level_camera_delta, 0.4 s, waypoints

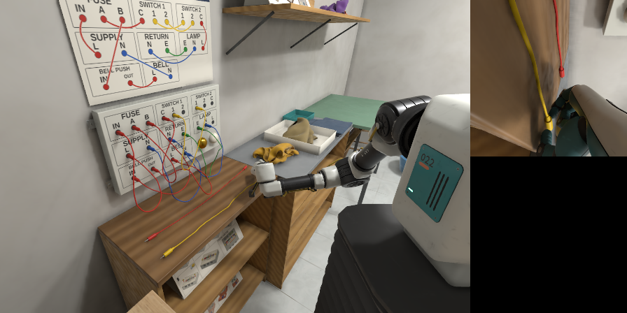R 147 601 936, 57 64 52, -66 -3 75, 9, tips 17 30 106, 18 65 108, 7 43 74, -10 40 66, -22 39 59. Base. Camera 1404, 0 47 88, 100 0 0

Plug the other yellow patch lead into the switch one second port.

R501501500500500500493t500505500i500495500m500500500r500500500l500500499 B500500500
